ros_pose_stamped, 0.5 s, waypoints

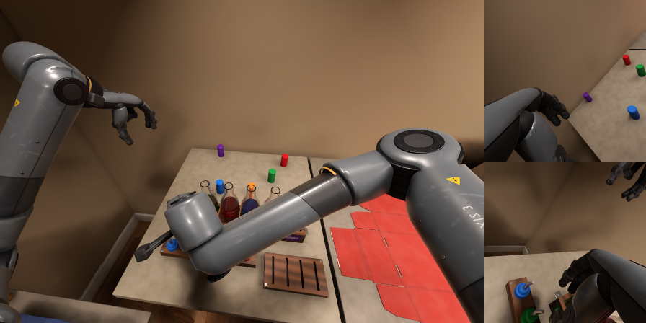R 370 195 150, 5 3 -100, 79 61 6, 38, tips 17 19 124, 26 74 125, 6 74 125, -13 40 67. L 538 351 323, 6 -2 -100, -97 25 -7, 64, tips 16 -6 123, 27 -87 125, 6 -87 125, -13 -40 66. Base. Head 8 41. Camera 134 12 602, 75 10 -66, 13 -99 0
right_pose: {position: {x: 0.3703, y: 0.1950, z: 0.1499}, orientation: {x: 0.441, y: 0.897, z: 0.024, w: 0.014}}
right_gripper: {position: 0.0381}
right_thumb: {thumb_x: 0.0170, thumb_y: 0.0195, thumb_z: 0.1239}
right_index: {index_x: 0.0260, index_y: 0.0739, index_z: 0.1250}
right_middle: {middle_x: 0.0056, middle_y: 0.0743, middle_z: 0.1246}
right_ring: {ring_x: -0.0131, ring_y: 0.0400, ring_z: 0.0666}
left_pose: {position: {x: 0.5375, y: 0.3506, z: 0.3227}, orientation: {x: -0.614, y: 0.789, z: -0.026, w: 0.020}}
left_gripper: {position: 0.0642}
left_thumb: {thumb_x: 0.0165, thumb_y: -0.0064, thumb_z: 0.1234}
left_index: {index_x: 0.0272, index_y: -0.0870, index_z: 0.1247}
left_middle: {middle_x: 0.0056, middle_y: -0.0872, middle_z: 0.1250}
left_ring: {ring_x: -0.0131, ring_y: -0.0405, ring_z: 0.0662}
base: {forward: 0.0000, left: 0.0000, turn_left: 0.000}
head: {pan: 0.131, tilt: 0.719}

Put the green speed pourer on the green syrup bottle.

right_pose: {position: {x: 0.3658, y: 0.2018, z: 0.1070}, orientation: {x: 0.468, y: 0.883, z: 0.026, w: 0.012}}
right_gripper: {position: 0.0383}
right_thumb: {thumb_x: 0.0170, thumb_y: 0.0192, thumb_z: 0.1239}
right_index: {index_x: 0.0260, index_y: 0.0740, index_z: 0.1250}
right_ring: {ring_x: -0.0131, ring_y: 0.0400, ring_z: 0.0667}
left_pose: {position: {x: 0.5395, y: 0.3572, z: 0.3187}, orientation: {x: -0.614, y: 0.789, z: -0.024, w: 0.022}}
left_thumb: {thumb_x: 0.0164, thumb_y: -0.0068, thumb_z: 0.1234}
left_index: {index_x: 0.0270, index_y: -0.0868, index_z: 0.1247}
left_middle: {middle_x: 0.0056, middle_y: -0.0874, middle_z: 0.1250}
left_ring: {ring_x: -0.0133, ring_y: -0.0407, ring_z: 0.0662}
head: {pan: 0.133, tilt: 0.720}
